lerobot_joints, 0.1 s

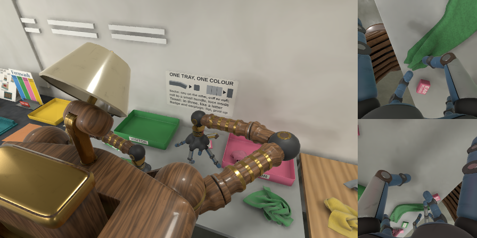R joints 47 100 -98 119 94 -78 -94, 588 -164 998, 0 0 -100, -97 26 0, 52, tips 0 -36 179, 144 0 160, 0 36 179, -144 0 159. L joints 42 76 -110 142 65 -90 -44, 379 93 866, 1 1 -100, 83 56 1, 41, tips 0 31 179, 145 0 159, 0 -30 179, -146 0 157. Torso joints 319. Base. Camera -244 -368 1908, 75 28 -60, 35 -94 -1
{"right_j1.pos": 46.6, "right_j2.pos": 99.5, "right_j3.pos": -98.3, "right_j4.pos": 119.1, "right_j5.pos": 94.0, "right_j6.pos": -78.1, "right_j7.pos": -93.5, "right_grip.pos": 27, "right_thumb_x.pos": 0.0, "right_thumb_y.pos": -35.8, "right_thumb_z.pos": 178.6, "right_index_x.pos": 143.7, "right_index_y.pos": -0.1, "right_index_z.pos": 159.7, "right_middle_x.pos": -0.1, "right_middle_y.pos": 36.1, "right_middle_z.pos": 178.7, "right_ring_x.pos": -144.0, "right_ring_y.pos": 0.1, "right_ring_z.pos": 159.4, "left_j1.pos": 42.1, "left_j2.pos": 76.2, "left_j3.pos": -110.4, "left_j4.pos": 142.0, "left_j5.pos": 64.9, "left_j6.pos": -89.6, "left_j7.pos": -43.5, "left_grip.pos": 21, "left_thumb_x.pos": 0.0, "left_thumb_y.pos": 30.6, "left_thumb_z.pos": 178.9, "left_index_x.pos": 144.9, "left_index_y.pos": 0.2, "left_index_z.pos": 158.6, "left_middle_x.pos": -0.2, "left_middle_y.pos": -30.3, "left_middle_z.pos": 178.9, "left_ring_x.pos": -145.9, "left_ring_y.pos": 0.0, "left_ring_z.pos": 157.4, "t1.pos": 318.7, "forward.pos": 0.0, "left.pos": 0.0, "turn_left.pos": 0.0}

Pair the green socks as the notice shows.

{"right_j1.pos": 46.6, "right_j2.pos": 99.5, "right_j3.pos": -98.3, "right_j4.pos": 119.1, "right_j5.pos": 94.0, "right_j6.pos": -78.1, "right_j7.pos": -93.5, "right_grip.pos": 27, "right_thumb_x.pos": 0.0, "right_thumb_y.pos": -35.7, "right_thumb_z.pos": 179.0, "right_index_x.pos": 146.9, "right_index_y.pos": -0.1, "right_index_z.pos": 156.5, "right_middle_x.pos": 0.0, "right_middle_y.pos": 36.9, "right_middle_z.pos": 179.0, "right_ring_x.pos": -146.5, "right_ring_y.pos": 0.1, "right_ring_z.pos": 157.0, "left_j1.pos": 42.1, "left_j2.pos": 75.3, "left_j3.pos": -112.7, "left_j4.pos": 141.1, "left_j5.pos": 62.3, "left_j6.pos": -88.8, "left_j7.pos": -43.8, "left_grip.pos": 21, "left_thumb_x.pos": 0.0, "left_thumb_y.pos": 30.4, "left_thumb_z.pos": 179.5, "left_index_x.pos": 145.2, "left_index_y.pos": 0.2, "left_index_z.pos": 158.3, "left_middle_x.pos": -0.2, "left_middle_y.pos": -30.7, "left_middle_z.pos": 179.0, "left_ring_x.pos": -145.8, "left_ring_y.pos": 0.0, "left_ring_z.pos": 158.2, "t1.pos": 318.7, "forward.pos": -0.2, "left.pos": 0.2, "turn_left.pos": 0.0}
